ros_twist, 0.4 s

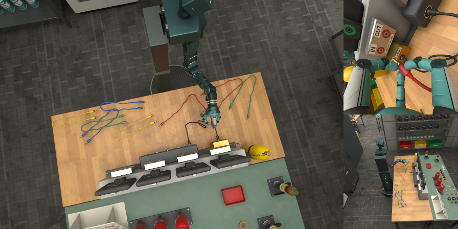R 146 -515 177, -5 -79 -61, 8 61 -79, 17, tips 0 -15 133, 16 9 135, -15 9 135. Base. Camera -153 -564 1482, 3 14 -99, 98 -21 0

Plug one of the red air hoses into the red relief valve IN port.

twist: {linear: {x: 0.090, y: -0.216, z: -0.058}, angular: {x: -0.14, y: -0.59, z: 0.14}}
gripper: {position: 0.002}
thumb: {thumb_x: 0.000, thumb_y: 0.000, thumb_z: 0.000}
index: {index_x: 0.000, index_y: 0.000, index_z: 0.000}
middle: {middle_x: 0.000, middle_y: 0.000, middle_z: 0.000}
cmd_vel: {linear: {x: 0.000, y: 0.000}, angular: {z: 0.000}}
